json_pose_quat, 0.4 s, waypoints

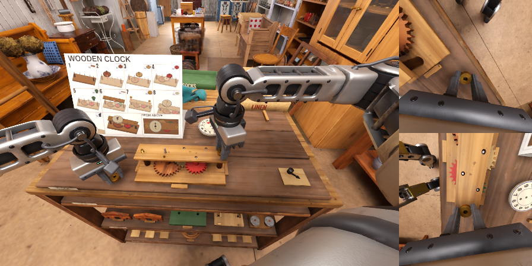R 345 -198 114, 0 0 -100, 99 -10 0, 25. L 432 117 42, 0 0 -100, -28 96 0, 25. Base. Head -23 45. Camera 115 -31 465, 65 -27 -71, -39 -92 0
{"right": {"position": [0.345, -0.198, 0.114], "rotation": [0.000, 0.743, 0.669, 0.000], "gripper": 0.025}, "left": {"position": [0.432, 0.117, 0.042], "rotation": [0.001, -0.142, 0.990, 0.000], "gripper": 0.025}, "base": [0.000, 0.000, 0.000], "head": [-0.397, 0.785]}

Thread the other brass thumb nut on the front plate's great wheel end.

{"right": {"rotation": [0.000, 0.743, 0.669, 0.001], "gripper": 0.016}, "left": {"position": [0.435, 0.098, 0.098], "rotation": [0.002, -0.256, 0.967, -0.001], "gripper": 0.000}, "head": [-0.394, 0.785]}
